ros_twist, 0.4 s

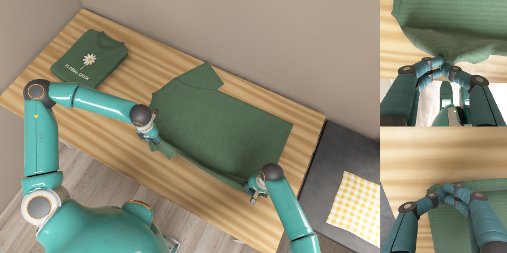R 451 -317 893, -10 -1 -100, -1 100 -1, 0, tips 0 -5 142, 12 6 145, -12 7 145. L 423 141 969, 3 0 -100, 1 -100 0, 0, tips 0 4 141, 12 -7 145, -12 -7 145. Base. Camera 184 -170 1958, 34 19 -92, 49 -87 0

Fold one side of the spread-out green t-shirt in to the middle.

right_twist: {linear: {x: 0.059, y: -0.001, z: 0.019}, angular: {x: 0.00, y: 0.09, z: 0.00}}
right_gripper: {position: 0.000}
right_thumb: {thumb_x: 0.000, thumb_y: 0.000, thumb_z: 0.000}
right_index: {index_x: 0.000, index_y: 0.000, index_z: 0.000}
right_middle: {middle_x: 0.000, middle_y: 0.000, middle_z: 0.000}
left_twist: {linear: {x: 0.122, y: 0.003, z: 0.036}, angular: {x: 0.00, y: -0.02, z: 0.00}}
left_gripper: {position: 0.000}
left_thumb: {thumb_x: 0.000, thumb_y: 0.000, thumb_z: 0.000}
left_index: {index_x: 0.000, index_y: 0.000, index_z: 0.000}
left_middle: {middle_x: 0.000, middle_y: 0.000, middle_z: 0.000}
cmd_vel: {linear: {x: 0.000, y: 0.000}, angular: {z: 0.000}}
